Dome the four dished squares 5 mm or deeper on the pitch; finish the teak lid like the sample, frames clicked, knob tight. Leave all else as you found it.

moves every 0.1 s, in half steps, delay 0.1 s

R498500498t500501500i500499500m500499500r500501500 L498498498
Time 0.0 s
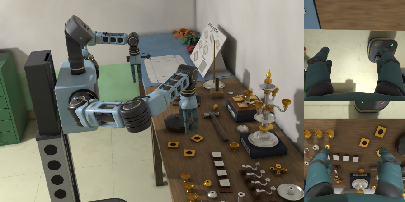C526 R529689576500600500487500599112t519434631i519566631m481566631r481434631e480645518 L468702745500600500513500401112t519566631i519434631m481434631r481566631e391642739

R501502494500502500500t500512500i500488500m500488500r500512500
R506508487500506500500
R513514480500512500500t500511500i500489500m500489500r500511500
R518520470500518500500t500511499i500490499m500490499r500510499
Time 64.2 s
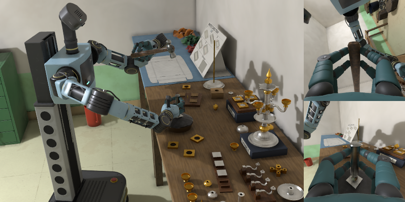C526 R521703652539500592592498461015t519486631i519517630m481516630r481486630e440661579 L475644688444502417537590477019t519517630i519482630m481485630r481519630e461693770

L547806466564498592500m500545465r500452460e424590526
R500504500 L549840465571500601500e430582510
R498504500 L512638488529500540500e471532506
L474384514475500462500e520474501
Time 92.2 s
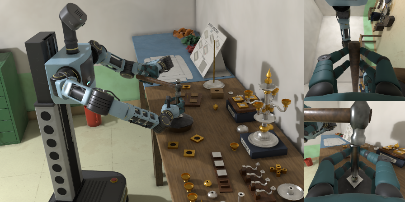C526 R521703652539500592592498461015t518486631i519517630m481516631r481486630e440661579 L480675684443502418505600498019t519517630i519482631m481486629r481521631e454702772

L469366516468500455500e533464482
L509606491520500531500e468538514
R498500500 L547798468562498592500t500469483m500544466r500452460e426590526
R500502500 L553838467570500603500e432582511
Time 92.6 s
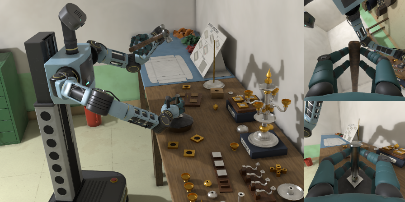C526 R521703652539500592592497461015t518486631i519517630m481517631r481486630e440661579 L475645687444503417537590479019t518517631i519482630m481484630r481518630e461693770

L514638488529500540500e471532506
L472382514475500462500e520474499
L447198531439500406500m500547464r500454462e567422483
L442168536428502395500m500542467r500450459e586400462
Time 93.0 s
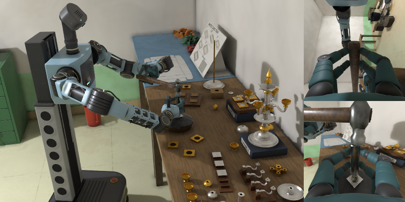C526 R522703652539500592592498461015t518486631i519517630m481516631r481486630e440661579 L480675684443502418505600499019t519517630i519482630m481486630r481520631e454702772

L471368516468502455500e535462483
L512606490520500531500e468538514
L547798470560498589500m500544465r500452460e424590526
R498504500 L551836467571498601500e430584510
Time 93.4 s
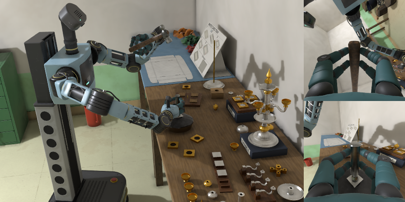C526 R521703652539500592592498461015t518486631i519517630m481516631r481486630e440661579 L475646687444503417537591479019t518517630i519482630m481484630r481518630e461693770

L514638490529500540500e469532506
L474384512477500462500e522474499
R496502499 L449200531439500406500i500546462m500547464r500454461e567422483
L443168534428500395500m500542468r500450459e586400464
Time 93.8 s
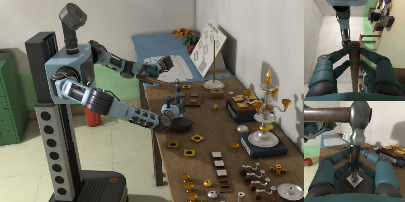C526 R521703652539500592592498461015t518486631i519517630m481516631r481486630e440661579 L480675684443502418505600499019t519517630i519482630m481486630r481520631e454702772

L469366516468502455500e533464482
L509604491520500531500e468538514
L547798470560498591500m500545465e426590526
L553838467569498601500e430582512
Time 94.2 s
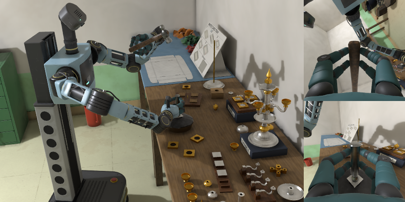C526 R521703652539500592592497461015t518486631i519517630m481516631r481486630e440661579 L475646687444504417537591479019t518517630i519482630m481484630r481518630e461693770

L514638488529500538500e471532506
L474382512477502462500e522474499
L447198531439500406500m500547463r500454461e567424483
L442168536428502395500i500548461m500542467r500450460e584402463
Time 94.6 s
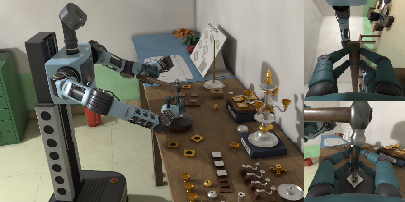C526 R521703652539500592592498461015t518486631i519517630m481516631r481486630e440661579 L480675684443503418506600499019t519517630i519482630m481486630r481520631e454702772

L469366518468502455500e533464484
L509606491520500531500r500450459e468538514
L547798470560498591500m500545465e423590527
L553836467568498603500e430584510
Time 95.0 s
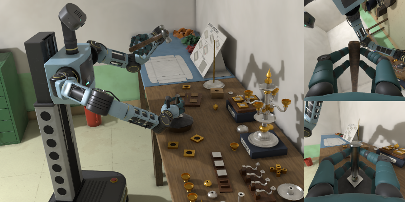C526 R521703652539500592592497461015t518486631i519517630m481516631r481486630e440661579 L475646687444504417537591479019t518517630i519482630m481484631r481518630e461693770

R498504500 L516638488529500540500e471532506
L476414511484500471500e514482502
R496502499 L474382512479500461500i500546462m500547463r500454461e519474507
L490474503497500490500i500547461m500543466r500451460e504494503
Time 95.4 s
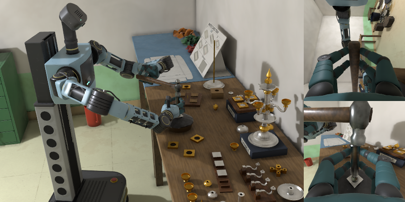C526 R521703652539500592592498461015t518486631i519517630m481516631r481486630e440661579 L480676684443502418504600500019t518517630i519482630m481485630r481520631e454702772

L505550497510500514500e490512501
L507546497e490512499
Le496504497
L498502500496500497500
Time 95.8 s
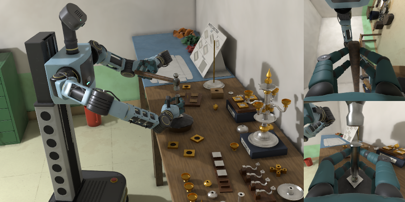C526 R522703652539500592592498461015t518486631i519517630m481516631r481486630e440661579 L479674684443504418506600500019t519517630i519482630m481485630r481519630e454701772

hold
hold
hold
L490432513481500477500
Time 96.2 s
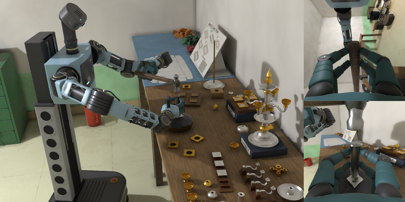C526 R521703652539500592592498461015t518486631i519517630m481516631r481486630e440661579 L479675684443503418505600500019t519517630i519482630m481485630r481519630e453702772

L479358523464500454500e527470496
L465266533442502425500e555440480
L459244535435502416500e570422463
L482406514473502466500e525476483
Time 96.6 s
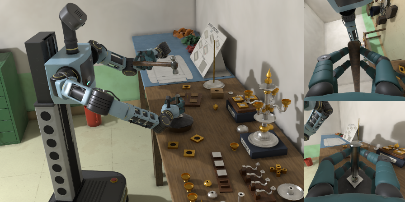C526 R521703652539500592592498461015t518486631i519517630m481516631r481486630e440661579 L477656687444502417525596485019t519517630i519482630m481485630r481520630e457697771

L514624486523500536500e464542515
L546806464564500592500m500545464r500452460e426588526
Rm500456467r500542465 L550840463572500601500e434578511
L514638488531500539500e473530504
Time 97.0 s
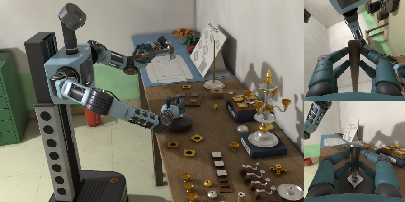C526 R521703652539500592592497461015t518486631i519517630m481516631r481486630e440661579 L478660686443501418521597486019t519517630i519483630m481484631r481518630e456698771

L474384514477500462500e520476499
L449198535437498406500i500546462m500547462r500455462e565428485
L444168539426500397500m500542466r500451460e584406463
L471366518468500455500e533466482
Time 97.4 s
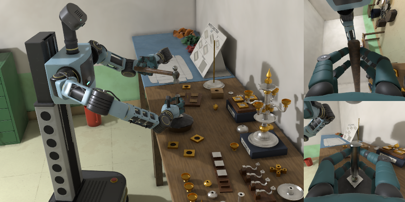C526 R521703652539500592592498461015t518486631i519517630m481516631r481486630e440661579 L478661686443501418520597488019t519518630i519483630m481485630r481520630e456698772

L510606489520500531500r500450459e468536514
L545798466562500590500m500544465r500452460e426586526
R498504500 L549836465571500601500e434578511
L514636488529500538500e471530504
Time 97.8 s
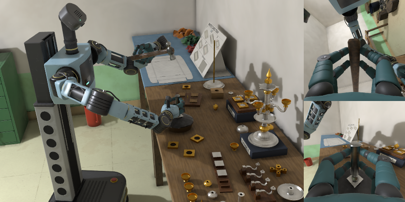C526 R521703652539500592592497461015t518486631i519517630m481516631r481486630e440661579 L478660686444501417521597487019t519517630i519482630m481484630r481518630e456699771

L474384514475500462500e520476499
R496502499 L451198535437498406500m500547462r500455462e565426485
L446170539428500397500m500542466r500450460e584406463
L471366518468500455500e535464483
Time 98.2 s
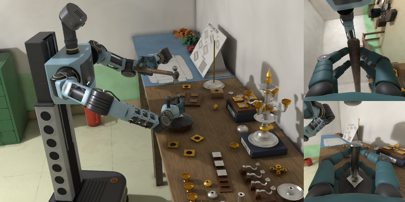C526 R521703652539500592592498461015t518486631i519517630m481516631r481486630e440661579 L478661687444501417520597487019t519517630i519483630m481486630r481520630e456699772

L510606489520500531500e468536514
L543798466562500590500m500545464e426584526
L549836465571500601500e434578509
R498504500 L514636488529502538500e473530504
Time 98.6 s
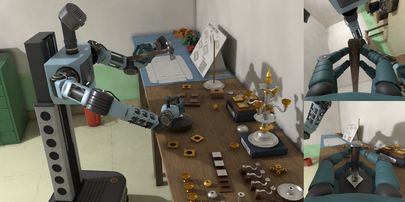C526 R521703652539500592592497461015t518486631i519517630m481516631r481486630e440661579 L478660686444501417522597487019t519517630i519482630m481484630r481518630e456699771

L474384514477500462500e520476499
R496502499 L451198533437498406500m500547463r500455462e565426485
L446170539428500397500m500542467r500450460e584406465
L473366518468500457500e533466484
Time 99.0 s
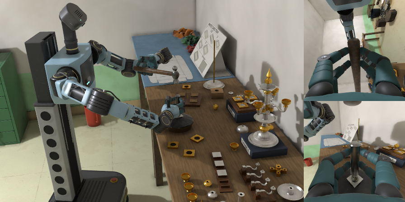C526 R521703652539500592592498461015t518486631i519517630m481516631r481486630e440661579 L478661687444502417520597488019t519518630i519483630m481486630r481520630e456698772

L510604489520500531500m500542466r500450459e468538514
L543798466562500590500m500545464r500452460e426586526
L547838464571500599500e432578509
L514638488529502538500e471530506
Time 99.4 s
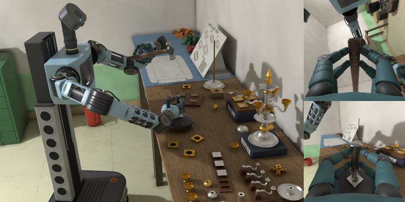C526 R521703652539500592592497461015t518486631i519517630m481516631r481486630e440661579 L478660686444501417521597487019t519517630i519482630m481484630r481518630e457699771

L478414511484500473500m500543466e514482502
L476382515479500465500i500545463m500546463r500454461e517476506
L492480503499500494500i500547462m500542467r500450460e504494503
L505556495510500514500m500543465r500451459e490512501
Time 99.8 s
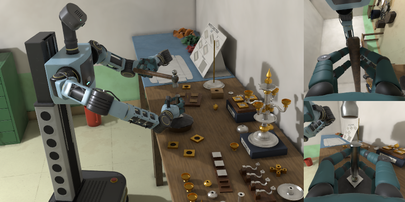C526 R521703652539500592592498461015t518486631i519517630m481516631r481486630e440661579 L479668686443502418512599494019t519518630i519483630m481485630r481519631e454700772

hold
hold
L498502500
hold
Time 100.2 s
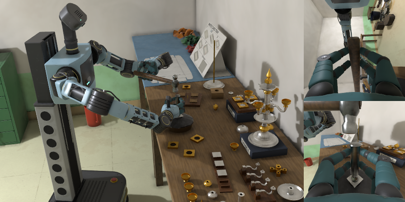C526 R521703652539500592592498461015t518486631i519517630m481516631r481486630e440661579 L480676685443502418505600499019t519517630i519482630m481485630r481519631e453702773

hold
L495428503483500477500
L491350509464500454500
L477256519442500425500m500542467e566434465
